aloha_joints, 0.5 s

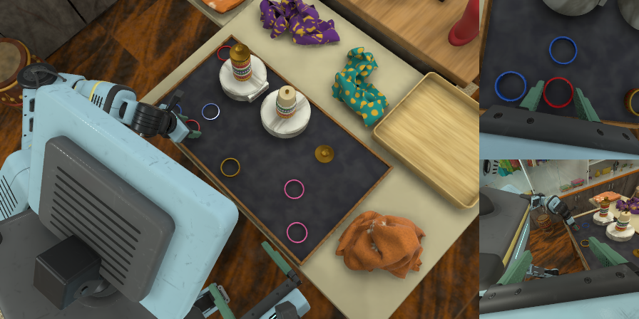R joints 77 33 0 139 -64 89 4, 304 -127 356, -3 92 -40, 100 2 -3, 110. L joints 62 75 -50 141 -132 80 66, 403 319 34, 41 3 -91, 6 -100 0, 57. Torso joints 384. Base. Camera 353 -151 1004, 11 29 -95, 80 -59 -9
[1.082, 1.309, -0.874, 2.456, -2.304, 1.394, 1.159, 0.52, 1.347, 0.584, 0.001, 2.429, -1.112, 1.548, 0.064, 1.00, 0.384, 0.000, 0.000, 0.000]

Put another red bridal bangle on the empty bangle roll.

[1.317, 1.088, -0.806, 2.340, -2.132, 1.644, 1.034, 0.43, 1.347, 0.584, 0.001, 2.430, -1.112, 1.548, 0.064, 1.00, 0.384, 0.000, 0.000, 0.000]
